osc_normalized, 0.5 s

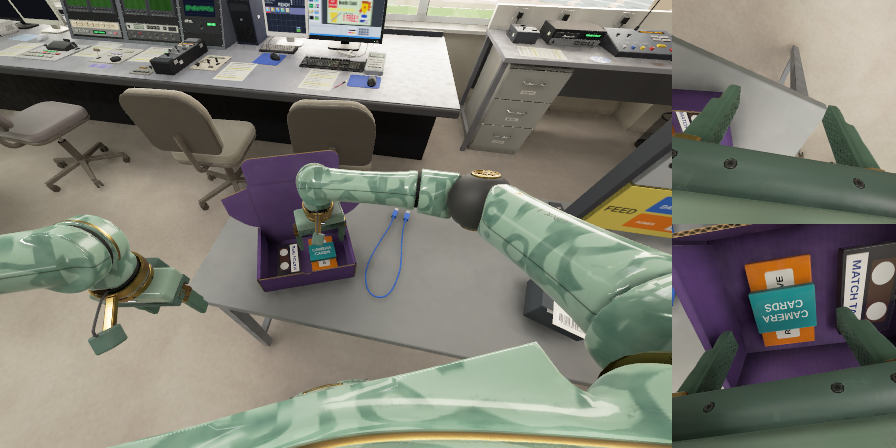R 483 -47 82, 0 0 -100, -7 100 0, 98. L 332 249 171, 2 -3 -100, 19 98 -3, 82. Base. Head -11 53. Camera 126 -15 626, 59 -12 -80, -20 -98 0

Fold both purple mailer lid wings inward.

[-0.009, -0.016, 0.438, -0.005, 0.009, 0.454, -0.57, 0.334, -0.075, 0.097, -0.133, -0.073, -0.539, -0.30, 0.000, 0.000, 0.000, 0.000, 0.000]
